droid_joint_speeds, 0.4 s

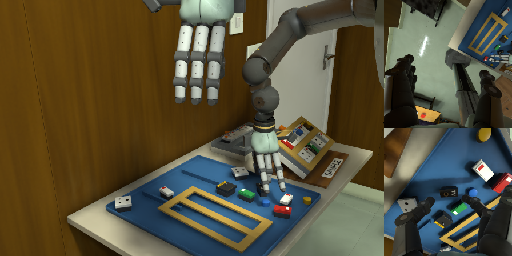R joints 72 47 -105 119 -70 -24 43, 372 -212 64, 0 -1 -100, -44 90 0, 55, tips 0 -37 145, 23 103 129, 0 36 147, -23 102 129. L joints -26 136 50 124 -74 40 -110, 418 247 457, 0 0 -100, 0 -100 0, 126, tips 0 76 145, 23 -74 147, 0 -74 147, -23 -74 147. Torso joints 891. Base. Camera 279 813 598, 27 -90 -35, -96 -28 -2

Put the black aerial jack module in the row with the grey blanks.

[-0.08, -0.03, -0.02, -0.09, 0.08, -0.05, -0.05, 0.57, 0.000, 0.000, 0.000, 0.000, 0.000, 0.000, 0.000, 0.000, 0.000, 0.000, 0.000, 0.000, 0.00, 0.00, 0.00, 0.00, 0.00, 0.00, 0.00, 0.00, 0.000, 0.000, 0.000, 0.000, 0.000, 0.000, 0.000, 0.000, 0.000, 0.000, 0.000, 0.000, 0.000, 0.000, 0.000, 0.000]
